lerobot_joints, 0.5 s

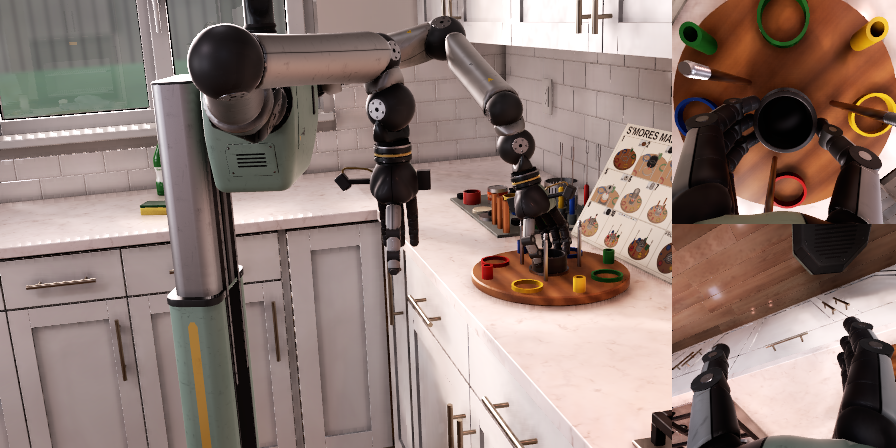R joints 157 74 -146 140 -84 16 59, 338 -359 192, 0 0 -100, 0 100 0, 126, tips 0 -75 145, 23 74 147, 0 74 147, -23 74 147. L joints 105 13 -127 90 -45 2 -134, 616 37 58, 26 -14 -96, -52 -85 -2, 66, tips 0 44 145, 23 -35 147, 0 -40 147, -23 -33 146. Torso joints 825. Base. Camera 448 -1605 573, -16 95 -26, 99 15 -7
{"right_j1.pos": 156.6, "right_j2.pos": 74.0, "right_j3.pos": -146.3, "right_j4.pos": 140.3, "right_j5.pos": -84.5, "right_j6.pos": 16.5, "right_j7.pos": 58.9, "right_grip.pos": 100, "right_thumb_x.pos": 0.0, "right_thumb_y.pos": -75.3, "right_thumb_z.pos": 145.1, "right_index_x.pos": 23.0, "right_index_y.pos": 73.7, "right_index_z.pos": 146.7, "right_middle_x.pos": 0.0, "right_middle_y.pos": 73.7, "right_middle_z.pos": 146.7, "right_ring_x.pos": -23.0, "right_ring_y.pos": 73.7, "right_ring_z.pos": 146.7, "left_j1.pos": 105.3, "left_j2.pos": 13.3, "left_j3.pos": -127.1, "left_j4.pos": 90.2, "left_j5.pos": -45.2, "left_j6.pos": 1.7, "left_j7.pos": -133.7, "left_grip.pos": 52, "left_thumb_x.pos": 0.0, "left_thumb_y.pos": 43.6, "left_thumb_z.pos": 144.9, "left_index_x.pos": 23.0, "left_index_y.pos": -35.1, "left_index_z.pos": 146.6, "left_middle_x.pos": 0.0, "left_middle_y.pos": -40.1, "left_middle_z.pos": 147.0, "left_ring_x.pos": -23.0, "left_ring_y.pos": -32.8, "left_ring_z.pos": 146.2, "t1.pos": 824.7, "forward.pos": 0.0, "left.pos": 0.0, "turn_left.pos": 0.0}

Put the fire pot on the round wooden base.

{"right_j1.pos": 156.6, "right_j2.pos": 74.0, "right_j3.pos": -146.3, "right_j4.pos": 140.3, "right_j5.pos": -84.5, "right_j6.pos": 16.5, "right_j7.pos": 58.9, "right_grip.pos": 100, "right_thumb_x.pos": 0.0, "right_thumb_y.pos": -75.3, "right_thumb_z.pos": 145.1, "right_index_x.pos": 23.0, "right_index_y.pos": 73.6, "right_index_z.pos": 146.8, "right_middle_x.pos": 0.0, "right_middle_y.pos": 73.6, "right_middle_z.pos": 146.8, "right_ring_x.pos": -23.0, "right_ring_y.pos": 73.6, "right_ring_z.pos": 146.8, "left_j1.pos": 105.0, "left_j2.pos": 13.2, "left_j3.pos": -127.2, "left_j4.pos": 90.2, "left_j5.pos": -45.0, "left_j6.pos": 1.4, "left_j7.pos": -133.7, "left_grip.pos": 56, "left_thumb_x.pos": 0.0, "left_thumb_y.pos": 46.3, "left_thumb_z.pos": 144.9, "left_index_x.pos": 23.0, "left_index_y.pos": -37.5, "left_index_z.pos": 146.7, "left_middle_x.pos": 0.0, "left_middle_y.pos": -42.6, "left_middle_z.pos": 147.0, "left_ring_x.pos": -23.0, "left_ring_y.pos": -35.2, "left_ring_z.pos": 146.3, "t1.pos": 824.6, "forward.pos": 0.0, "left.pos": 0.0, "turn_left.pos": 0.0}
